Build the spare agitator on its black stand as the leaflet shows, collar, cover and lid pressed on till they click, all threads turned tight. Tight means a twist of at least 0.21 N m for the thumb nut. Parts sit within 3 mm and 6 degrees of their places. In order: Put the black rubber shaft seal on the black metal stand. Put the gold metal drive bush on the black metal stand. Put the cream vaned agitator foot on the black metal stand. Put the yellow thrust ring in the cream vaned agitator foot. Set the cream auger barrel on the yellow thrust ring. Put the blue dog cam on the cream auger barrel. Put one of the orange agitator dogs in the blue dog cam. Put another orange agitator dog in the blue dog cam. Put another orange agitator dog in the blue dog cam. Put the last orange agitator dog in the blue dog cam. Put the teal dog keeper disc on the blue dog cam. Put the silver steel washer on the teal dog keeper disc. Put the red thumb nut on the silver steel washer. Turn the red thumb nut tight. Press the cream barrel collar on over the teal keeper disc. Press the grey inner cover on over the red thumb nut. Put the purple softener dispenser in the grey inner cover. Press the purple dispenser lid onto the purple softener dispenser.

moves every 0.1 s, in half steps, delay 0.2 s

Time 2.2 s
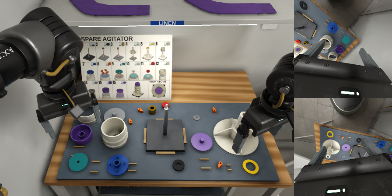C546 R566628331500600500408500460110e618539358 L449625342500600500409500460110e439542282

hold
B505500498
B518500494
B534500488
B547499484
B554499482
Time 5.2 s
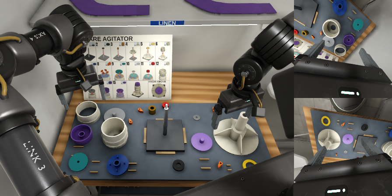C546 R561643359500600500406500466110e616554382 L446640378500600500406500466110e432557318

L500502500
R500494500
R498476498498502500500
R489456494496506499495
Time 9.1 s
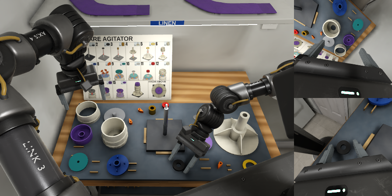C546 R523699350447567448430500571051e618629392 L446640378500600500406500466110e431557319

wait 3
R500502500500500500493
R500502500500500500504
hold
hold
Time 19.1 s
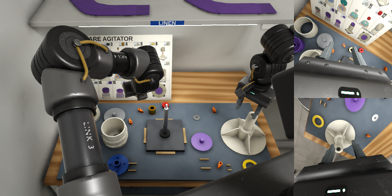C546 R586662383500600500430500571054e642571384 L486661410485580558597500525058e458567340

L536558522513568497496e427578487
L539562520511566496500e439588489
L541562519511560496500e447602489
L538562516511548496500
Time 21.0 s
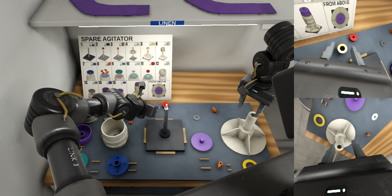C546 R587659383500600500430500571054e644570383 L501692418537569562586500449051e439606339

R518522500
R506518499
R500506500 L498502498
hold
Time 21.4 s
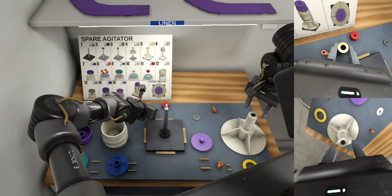C546 R593662383500600500430500571054e650572381 L502695418537569562586500449031e439611338

hold
hold
L498480500
L498456500
L502420500
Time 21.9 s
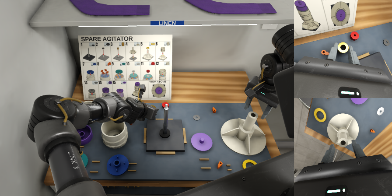C546 R593663383500600500430500571054e650572381 L502695418537569562586500449031e438611338

L503398496
L504380493
L507376487e491406486
L509380477e494406482
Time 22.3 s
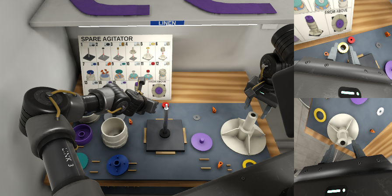C546 R593663383500600500430500571054e650572381 L501682417536569562586500449031e436602337

L513380466e493406476
L520390451
L526400436
L534424417
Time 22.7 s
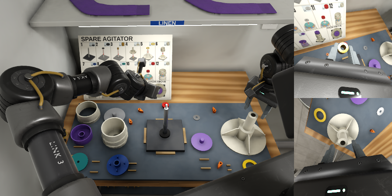C546 R593662383500600500430500571054e650572381 L504655412536569562586500449031e434579331

L538448406
L536476407e506456483
L531498421
L522516443
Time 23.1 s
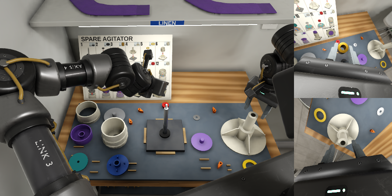C546 R593662383500600500430500571054e650573381 L510641396537569562586500449031e433568326

L515524468
L504518489
L501508496
hold
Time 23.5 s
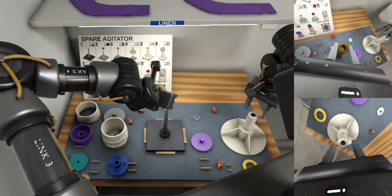C546 R593662383500600500430500571054e650573381 L514643386537569562586500449031e434567327

hold
hold
hold
hold
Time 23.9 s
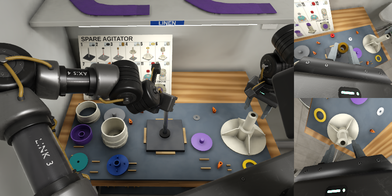C546 R593662383500600500430500571054e650573381 L514644386537569562586500449031e434568327

L500512500
L502526500
L502532500
L500530500
L498530498
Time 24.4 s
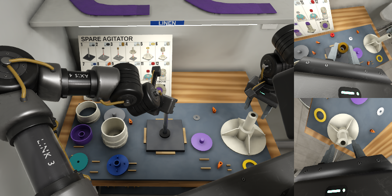C546 R593662383500600500430500571054e650573381 L514648386537569562586500449031e434570328

L498532498
L500542498e501532513
L500556500
L500572500
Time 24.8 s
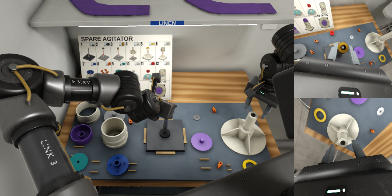C546 R593662383500600500430500571054e650573381 L514654386537569562586500449031e433576330

L500584498
L500590498
L500590498e496582507
L500584498e499574506
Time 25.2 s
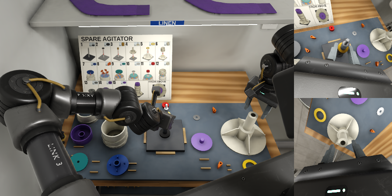C546 R593662383500600500430500571054e650573381 L514669386537569562586500449031e433588333

L500572498
L500554498
L500536498
L500518500
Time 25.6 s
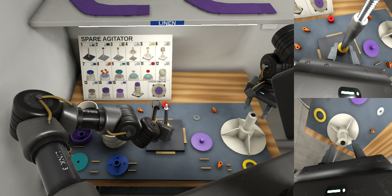C546 R593663383500600500430500571054e650573381 L514687386536570562586500449031e432606334

hold
hold
hold
hold
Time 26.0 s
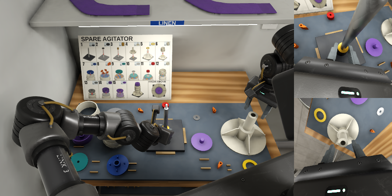C546 R593662383500600500430500571054e650573381 L514689386537569562586500449031e432608334

L500502500500500500511
hold
hold
L500500500
R500500500
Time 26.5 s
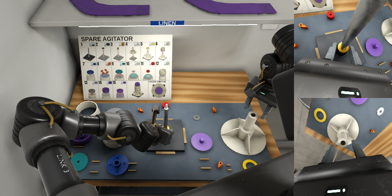C546 R593662383500600500430500571054e650573381 L514689386537569562586500449042e432609334

hold
hold
R500514500 L495482493
R500528500500502500500 L489462483498502502507
R500542500 L480436469493510505500
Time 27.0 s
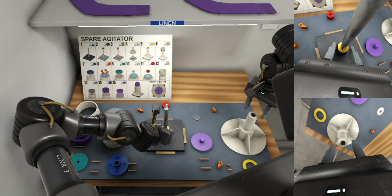C546 R593663383500600500430500571054e650573381 L514689385537569562586500449042e432609334

R500544500 L469422461483518511521e484386480
R500540498 L452414457474530519500e488362471
R502528498500500498468 L435418460466540528515e492358461
R502516500 L416438470464546533500e500386463
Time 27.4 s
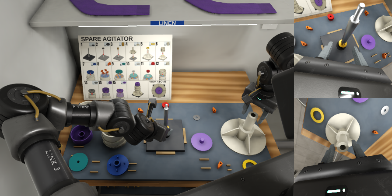C546 R593671383500600500430500572054e649578383 L509676379538575554582500442063e429596331

L405462486466548538514e511410476
R498500500 L396488501467548540500e531438498
L393504514471548541513
L395520523477546540500e546492532
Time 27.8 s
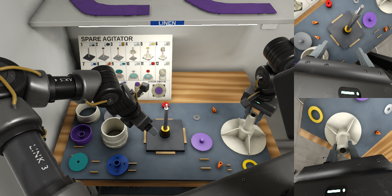C546 R593674383501600500430501572033e648580384 L493665375531592524560501420091e428573324

L398530528482542539506e541518539
L411538526485534534500e533536540
L427540526491524525500e522544533
L449538518495514515500
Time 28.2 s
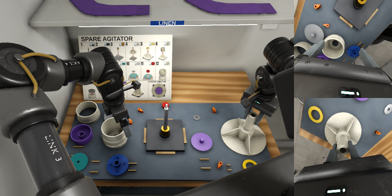C546 R593674383501600500430500572033e648580384 L471670380507600502531500405110e437571331

L469532512
L487518505
hold
hold
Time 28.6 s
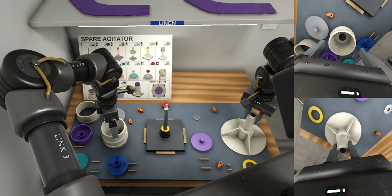C546 R593674383501600500430500572033e648580384 L463676382500600499525499403110e439576334

hold
R500478500
R498454500
R487424501
R474404499e488432481
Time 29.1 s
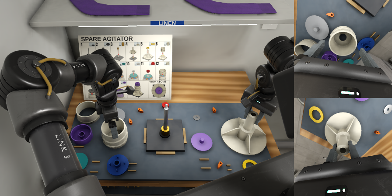C546 R593671383501600500430501572033e648579384 L463677383500600500525500403110e439577334

R451394500502498500500e461410480
R434398501e445404478
R420406502500498500500e432416484
R412414502500498502500e427432487
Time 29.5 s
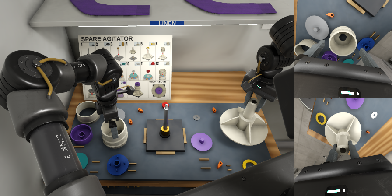C546 R587653383501600500430500571033e646567380 L463676383500600500525500403110e439577334

R408420501500496502500e420442489
R403424502e415448486
R400428501500498500500e409454485
R398434501502498500500e405448474
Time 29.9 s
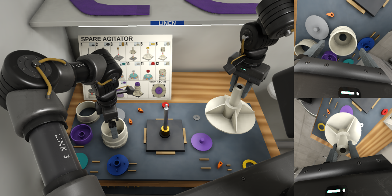C546 R567634384500600500428500570033e626549377 L463676383500600500525500403110e439577334

R394436500502496500500e401446465
R394440500e398454462
R391446502e395470466 L500500498
R389454503500498500500e390482467
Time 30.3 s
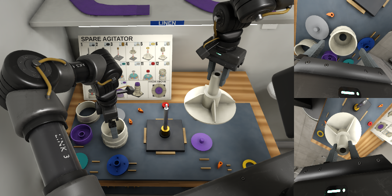C546 R546621384501600500427500569033e607539371 L463677383500600500525500403110e439577334

R385466502e387494466
R387480503502498500500e387504466
R406510501e408518481
R433534500e435528497
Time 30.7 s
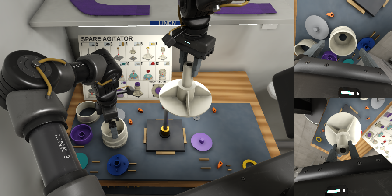C546 R526615385501600499427501568033e589537366 L463677383500600500525500403110e439577334

R465544501500500502500e467530511
R489540504e488524516
R500524502
R502508498
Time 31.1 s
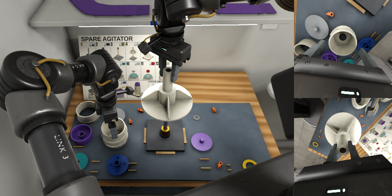C546 R513622385500600500426500567033e574543365 L463677383500600500525500403110e439577334

hold
hold
hold
hold
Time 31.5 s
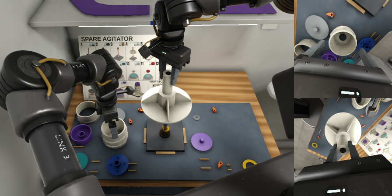C546 R514623385500600500426500568033e575543366 L463677382500600500525500403110e439577334

hold
hold
R500514500
R502534500500500498500
R502552500
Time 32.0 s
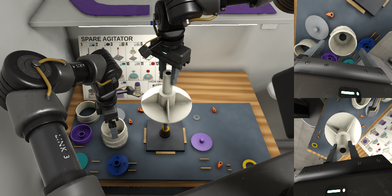C546 R514623385500600500426500568033e575544366 L463677382500600500525500403110e439577334

R502556500
R500548498
R500538498
R500530498
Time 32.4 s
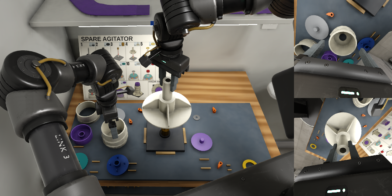C546 R514632385501600500426500568033e574548369 L463677383500600500525500403110e439577334

R500534498
R500544500
R500558500
R500568500
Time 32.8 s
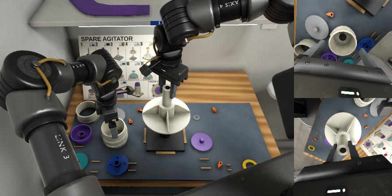C546 R514639385501600500426500568033e573552372 L463677382500600500525500403110e439577334

R500572498
R500564498
R502552500
R502538500
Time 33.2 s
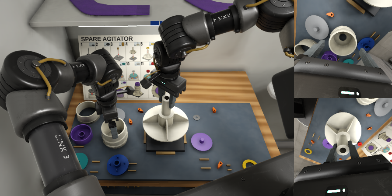C546 R514653385501600500426500568033e572560377 L463677383500600500525500403110e439577334

R500528498
R500530498
R500534498
R500532500
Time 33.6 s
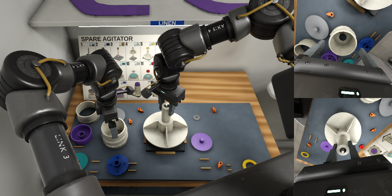C546 R514662385501600500426500568033e570566379 L463677383500600500525500403110e439577334

R500524500
R502520500
R502518500
R500518500
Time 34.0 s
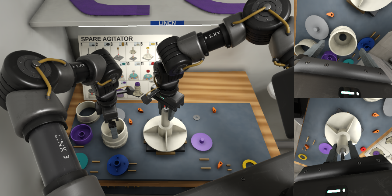C546 R514669385501600500426501568033e569571380 L463677383500600500525500403110e439577334

R500526500
R500526500
hold
hold
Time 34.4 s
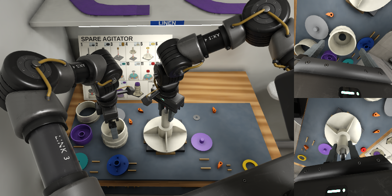C546 R514669385501600501426500568033e569572380 L463676382500600500525500403110e439577334

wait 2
R502514500
R502502500
R502500500
R502502500500498500511
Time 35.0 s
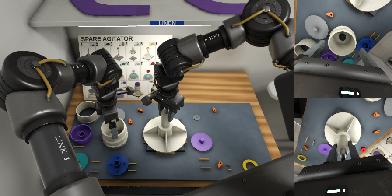C546 R514669385500600501426500568033e569571381 L463677382500600500525500403110e439577334

hold
hold
hold
R498500500
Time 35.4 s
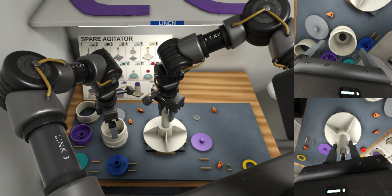C546 R514669385500600501426500567044e570571381 L463676382500600500525500403110e439577334

hold
hold
hold
hold
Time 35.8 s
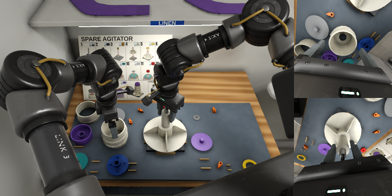C546 R514669385500600501426500567044e569571381 L463676382500600500525500403110e439577334

R500478500
R502454500
R505420497498500502500
R514402491495500503504
R543398478490500508500
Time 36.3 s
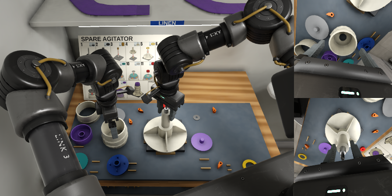C546 R514665385500600501426500567044e570569380 L463677383500600500525500403110e439577334

R577418463485500513508e623448516
R606458453478500518500e657480533
R620496445475500521505
R622528444473498523500
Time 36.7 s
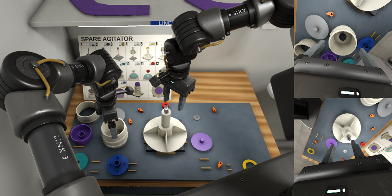C546 R521647381495600495426500567052e585557380 L463677382500600500525500403110e439577334

R618544443470498524505
R614554442468498524500
R612562444468498524504
R610568445470498524500e657598480
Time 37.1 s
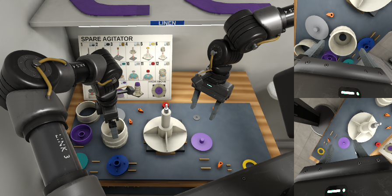C546 R545649370480595478425499566062e619564387 L463677383500600500525500403110e439577334

R605572448470500524504e649596464
R599576449473500523500
R594580452475498521503
R586588459478498518500
